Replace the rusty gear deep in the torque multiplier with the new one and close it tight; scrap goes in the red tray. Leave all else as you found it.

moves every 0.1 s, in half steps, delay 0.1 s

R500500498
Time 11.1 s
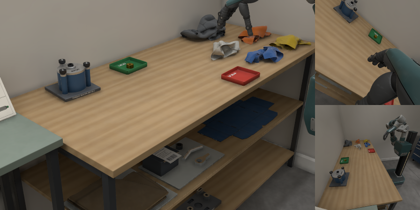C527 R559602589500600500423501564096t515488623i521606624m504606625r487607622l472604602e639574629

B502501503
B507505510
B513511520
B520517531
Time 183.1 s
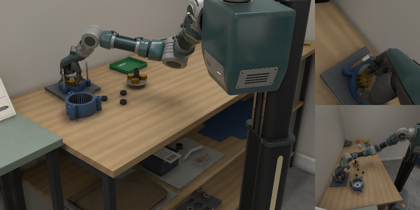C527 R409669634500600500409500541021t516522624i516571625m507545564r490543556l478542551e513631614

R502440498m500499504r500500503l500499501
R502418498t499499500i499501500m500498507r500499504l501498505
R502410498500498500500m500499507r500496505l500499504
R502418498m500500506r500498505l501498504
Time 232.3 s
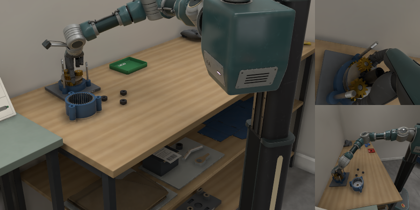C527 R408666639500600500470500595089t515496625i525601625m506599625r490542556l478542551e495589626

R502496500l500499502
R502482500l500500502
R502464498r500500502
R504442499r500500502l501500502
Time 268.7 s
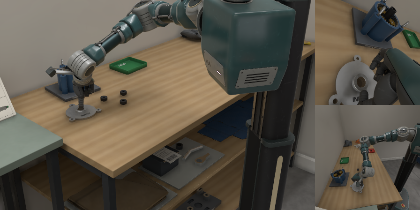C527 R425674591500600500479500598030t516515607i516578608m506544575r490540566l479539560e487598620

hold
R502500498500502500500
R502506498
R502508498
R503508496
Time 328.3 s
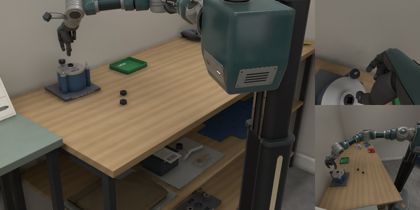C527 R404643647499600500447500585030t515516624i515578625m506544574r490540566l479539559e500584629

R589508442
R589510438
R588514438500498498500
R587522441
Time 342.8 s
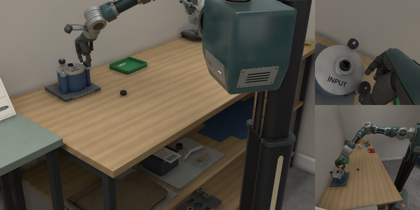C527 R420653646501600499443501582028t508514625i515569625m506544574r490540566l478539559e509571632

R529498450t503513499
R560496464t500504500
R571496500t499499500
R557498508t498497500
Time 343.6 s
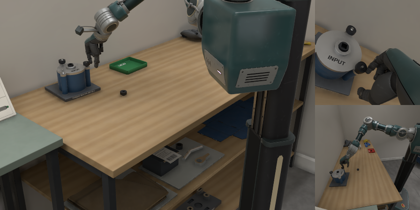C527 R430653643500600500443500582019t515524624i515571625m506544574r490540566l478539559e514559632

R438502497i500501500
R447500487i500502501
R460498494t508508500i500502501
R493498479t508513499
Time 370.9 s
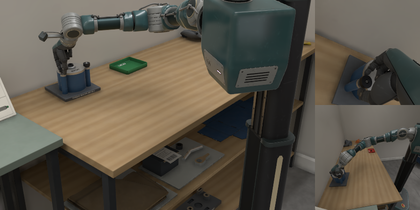C527 R402653625500600500444500583019t515522624i515570626m507543568r490542560l478540554e499603624

R507496493m500500502r500501503
R497496479m500500502r500501503l501500504
R487498464m500500502r500500502l500500502
R509500479
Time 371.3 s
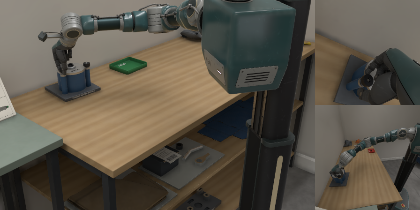C527 R402653623500600500444500583019t515523624i515571626m507543572r490541564l479539559e498603624

R547498509r500499501
R559496512
R551498497i499492499
R512498512i500488498
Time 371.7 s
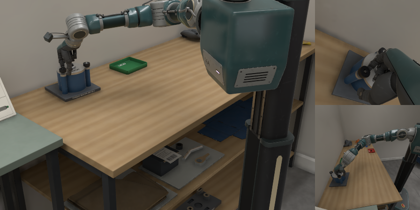C527 R409653623500600500444500583023t515523624i515579626m507543574r490540566l478539559e502598628

R473498547i501490498
R448500539i500496499
R437502501i500501501
R445498486502500500500t500501500
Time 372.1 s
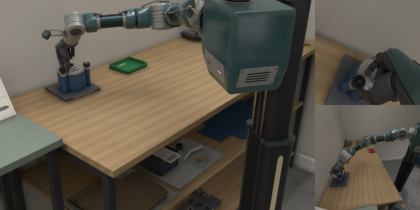C527 R403653629501600499444501583021t511519624i515567624m507543574r490540566l478539559e501600626

R460498496t507508500i500502501
R494498483t505512499
R531498450t502509499
R560496462t500502500
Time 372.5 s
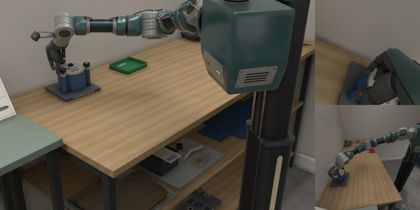C527 R397653624500600500444500583018t516524624i515570626m507543574r490540566l478539559e493607620

R571496500t499499500e550446543
R559496508e543440538
R545500496i499490498e525458522
R510498514i500488498
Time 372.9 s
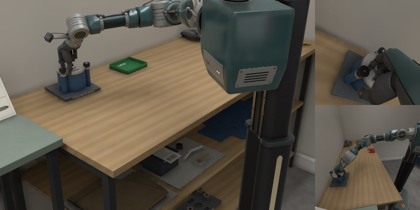C527 R409653623500600500444499583022t515524624i515578626m507543574r490540566l478539559e503598628

R473498547i501490498
R448500537i500497500
R439502502i500501500
R445498488i500503501
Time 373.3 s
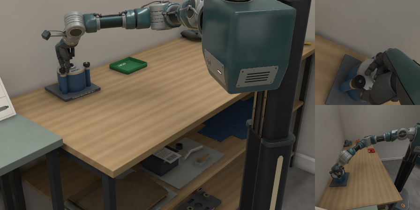C527 R403653629501600500444501583020t511520624i515568625m507543574r490540566l478539559e501601626

R458496496t507507500
R492498483t506512500
R531498450t502509499
R560496462t500502500
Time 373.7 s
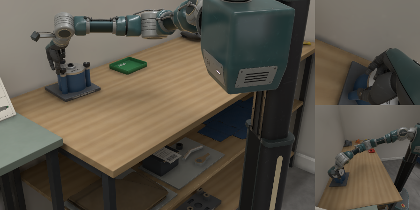C527 R397654624500600500444500583018t516524625i515570625m507543574r490540566l478539559e493607620

R571496500t499499500
R559496510
R547498496t499498500i499490499e525454524
R510498512i500488499e505482507
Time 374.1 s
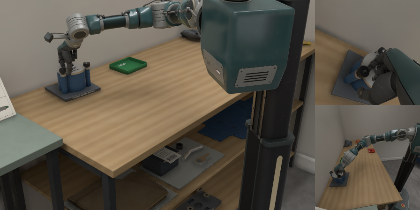C527 R409653623500600500444499583021t516524624i515578626m507543574r490540566l478539559e503599627

R473498547i500491499
R448500539i500497499
R439500502i500501500
R445498486i500503500
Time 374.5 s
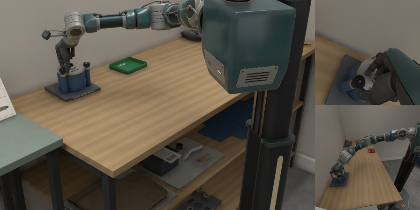C527 R403653629501600500444501583021t511519624i515567625m507543574r490540566l478539559e501601626

R460498496t507508500
R494498483t505512499
R531498450t502509499
R558496462t500502499
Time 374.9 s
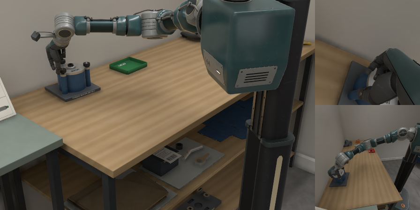C527 R397653624500600500444500583018t516524624i515570625m507543574r490540566l478539559e493607620

R569496500t499499500
R559496510
R547498496i500490499
R510498512t499499500i500488499
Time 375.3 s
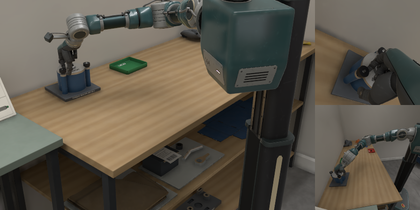C527 R409653623500600500444499583021t516524624i514577626m507543574r490540566l478539559e503599627

R473498547i501491499
R448500539
R437502501i500501500
R445500486i500503501
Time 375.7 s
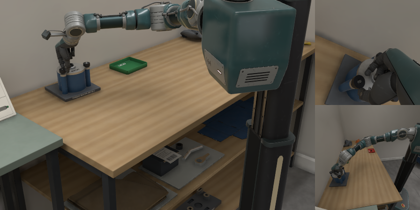C527 R403653629501600500444501583020t511520624i515567625m507543574r490540566l478539559e501602626

R460498496t508507501
R494500483t507512500
R529500452t503510499
R558496462t500503500e540472532
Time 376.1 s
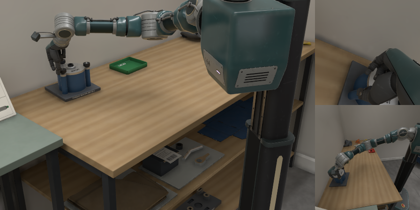C527 R397654624500600500444500583018t517524625i515570626m507543574r490540566l478539559e493608620

R569494498t499499500e554444546
R559496508t498497500
R547500496
R512498514i500488498
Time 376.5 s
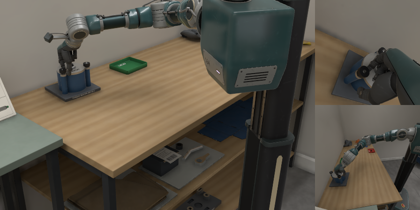C527 R409653623500600501444499583022t516524624i514579626m507543574r490540566l478539559e503599627

R475498549i501490498
R448500539i500496499
R437502499i500501500
R445500486
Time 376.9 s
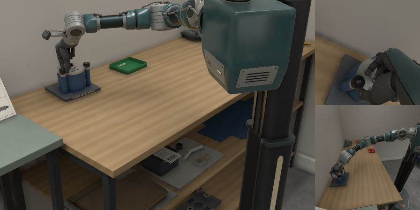C527 R403653629501600500444501583021t511520624i515568625m507543574r490540566l478539559e501601626

R460496498t507508500i500502501
R495498493t505512499
R530500472t502510499
R544496476t500503500
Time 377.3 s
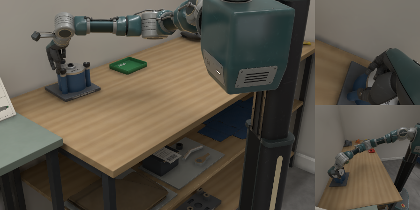C527 R397654626500600500444500583018t516524624i515570626m507543574r490540566l478539559e494607620

R535494495t499499500
R520498505
Rt499498500
hold
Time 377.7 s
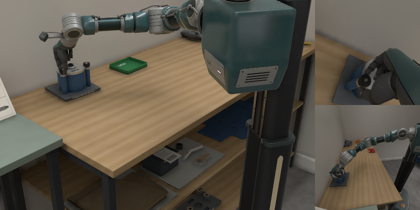C527 R403653625500600500444500583017t516524624i515570626m507543574r490540566l478539559e499604624

hold
hold
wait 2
R504498499
hold
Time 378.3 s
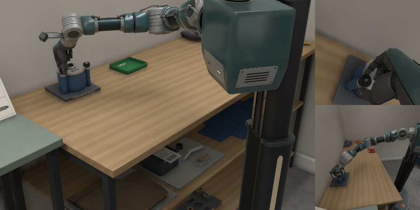C527 R403653625500600500444500583018t515524624i515570626m507543574r490540566l478539559e499604624

hold
hold
R493498481
R489498466
R517500482
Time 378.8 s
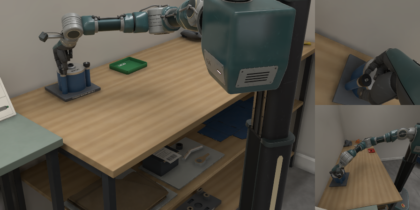C527 R402653624500600500444500583018t515524624i515571626m507543574r490540566l478539559e498605623

R551498509
R559496510
R547498498i499489498e523458521
R505498519i500487498
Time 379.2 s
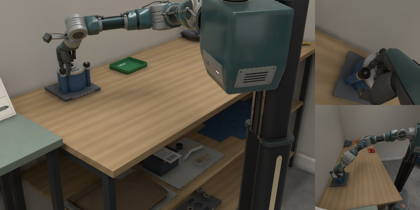C527 R408653623500600500444500583023t515524624i515580626m507543574r490540566l478539559e503599627

R467498550i501492498
R443502532i500499500
R438502497i500502501
R449498487i500503501
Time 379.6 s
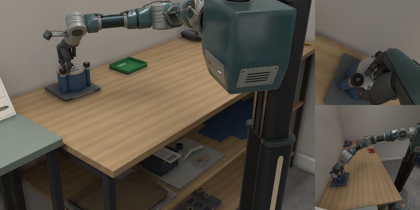C527 R404653629500600500444500583018t513522624i515567624m507543574r490540566l478539559e500602625

R466496495t508509500
R501498478t506513499
R537500449t502509499
R563496468t500502500
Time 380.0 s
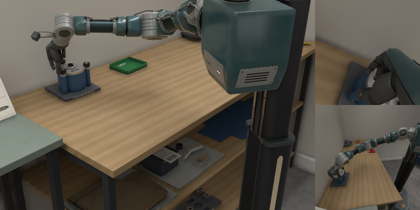C527 R397654625501600500444500583019t516523624i515570625m507543574r490540566l478539559e494608620

R568496503t499498500
R557498508t498497500e539444536
R541498496i499489499
R505498519i500488499
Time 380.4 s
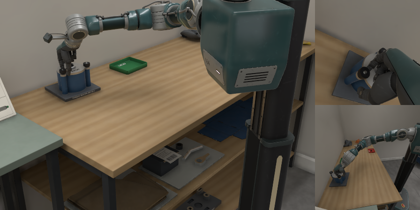C527 R407654623500600501444499583022t516525624i515580626m507543574r490540566l478539559e503599627

R469498550i501491499
R445502535i500497499
R438500497i500501500
R449498487i500503500
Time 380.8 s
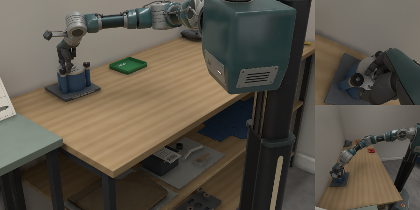C527 R404654629500600500444500583018t514522624i515567625m507543574r490540566l478539559e500602625

R464498495t508509500
R499498476t506513499
R535498448t503510499
R563496468t501503500
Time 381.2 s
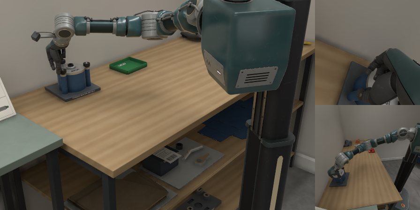C527 R397654625501600500444500583019t516523624i515570625m507543574r490540566l478539559e494608620

R570496504t499499500
R559498508t498497500
R541500498t498498500i499489499
R503498519i500488499
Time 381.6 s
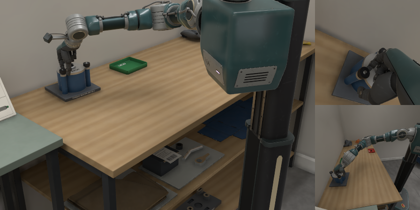C527 R409654623500600500444499583021t516525624i515579626m507543574r490540566l478539559e503600627

R469498550i500492500
R445502533i500498500
R438500495i500502500
R449498487i500503500
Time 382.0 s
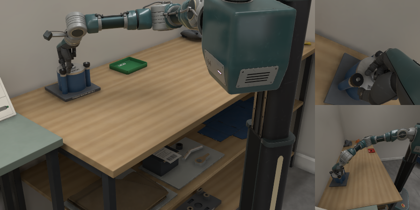C527 R404654629500600500444500583018t514522624i515567625m507543574r490540566l478539559e500603625

R464496497t508508500
R499498480t506512499
R535500452t503510499e520490515
R560496472t500502500e542468534
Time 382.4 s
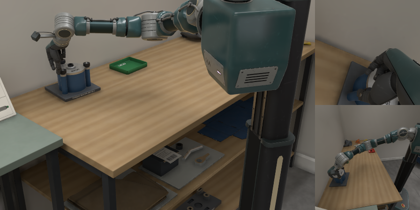C527 R396654625500600500444500583019t516522624i515570625m507543574r490540566l478539559e494609619

R568496507t499499500
R555498512
R537498497t499498500i500492499
R501496504i501493499
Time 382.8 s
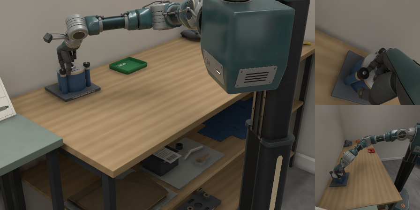C527 R408654624500600500444500583020t516524624i514575626m507543574r490540566l478539559e503599627

R475498521i500494499
R468502514
R476502497i500498500
R489498492i500501500
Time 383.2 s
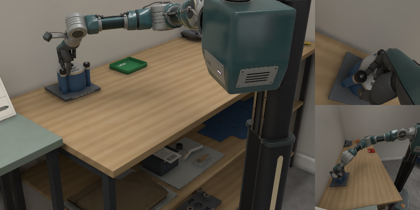C527 R405654626500600500444500583017t515523624i515568625m507543574r490540566l478539559e501602626

R501496496i500502500
R504498499
hold
Rt499502500i500499500
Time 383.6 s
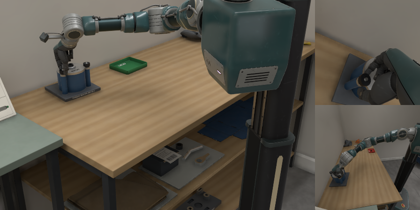C527 R404654625500600500444500583018t515523624i515570625m507543574r490540566l478539559e499604624

Rt499504500i500497500
Rt500504500
Rt500504500i500497500
Rt500503500i500501500
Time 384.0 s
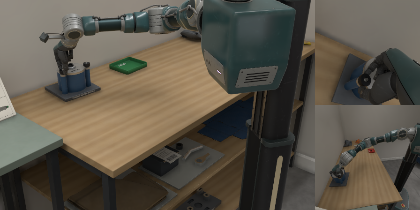C527 R403654625500600500444500583014t515527624i515568625m507543574r490540566l478539559e499604624

Rt500503500
Rt501504499i501495499
Rt502517495i503482495m500500498r500500498l501501498
Rt503528489i504471489m500500497r500500497
Rt504531487i505470488m500500497l501500497
Rt504531487i506470488m500500497r500500497l501500498
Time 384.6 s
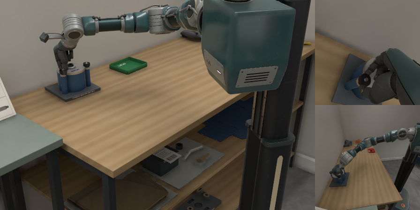C527 R403654625500600500444500583009t515530624i515566624m507543571r490540563l479540557e499604624

Rm500500497r500500497l500500498
Rm500500497l500500498
Rm500500497r500500497l500500498
hold
R504498499500502500500m500500497r500501497l500501498
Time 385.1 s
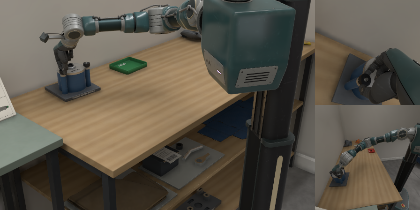C527 R403654625500600500444500583009t515530624i515566625m507543567r490540560l479540554e499604624

R504498499500512500500
R504498499500524500500
R504498499500530500500m500501498r499501499l500501498
R504498499500532500500
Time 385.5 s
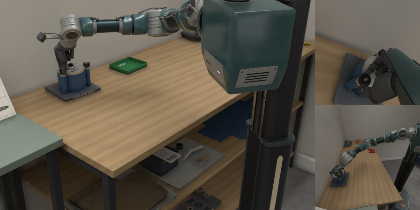C527 R403654625500600500454500589009t515530624i515566625m507543565r490541557l479541553e498606623

R504498499500532500500
R505498497500530500500m500501499r500501499
R505498497500530500500
R504498499500530500500
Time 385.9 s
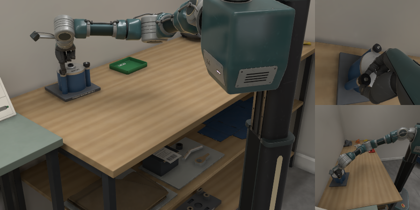C527 R403654625500600500475500597010t515531624i515566625m507545563r490542556l478541551e493610618

R504498499500530498500
R504498499500530498500
R506498497500532500500
R506496497502530500500
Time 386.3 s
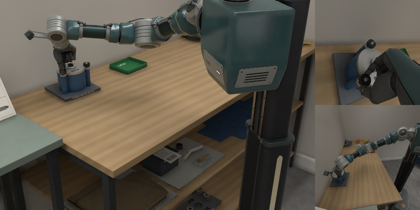C527 R403654625500600500497500600010t513531624i515566625m507545563r490542556l478541551e488613613

R506498497502522500500
R500498498500514500500
R500496500500512500500t504527489i505474489r500501499
R500498500500510500500t503519494i503481494l500501499
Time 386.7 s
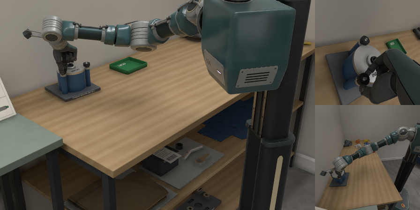C527 R404654625501600500512500599009t514531624i515565625m507545563r490542556l478541551e484615609

R502498498500510500500
R500498498500512502500t505523492i503478492
R502498498500518502500t506526489i505475490l500500501
R502496498500524500500t507529488i505472489
